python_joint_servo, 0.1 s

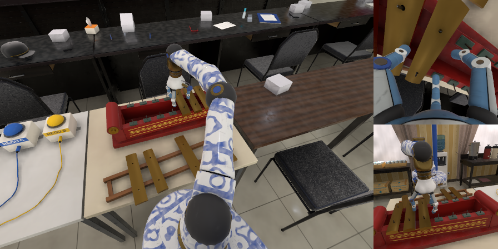R joints -127 -69 -109 55 -62 87 -73, 607 -272 154, 1 1 -100, 31 95 1, 84, tips 0 -64 146, 38 21 147, -37 22 147. Torso joints 492. Base. Camera 3 105 753, 53 -39 -75, -59 -81 0
arm.servo_j([-2.224, -1.205, -1.897, 0.960, -1.080, 1.520, -1.280])
arm.gripper.move(0.084)
arm.move_thumb(0.000, -0.064, 0.146)
arm.move_index(0.038, 0.021, 0.147)
arm.move_middle(-0.037, 0.022, 0.147)
torso.move(0.492)
base.move(0.000, 0.000, 0.000)

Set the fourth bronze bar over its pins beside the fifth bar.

arm.servo_j([-2.203, -1.160, -1.874, 1.008, -1.059, 1.542, -1.256])
arm.gripper.move(0.103)
arm.move_thumb(0.000, -0.073, 0.146)
arm.move_index(0.047, 0.027, 0.147)
arm.move_middle(-0.047, 0.027, 0.147)
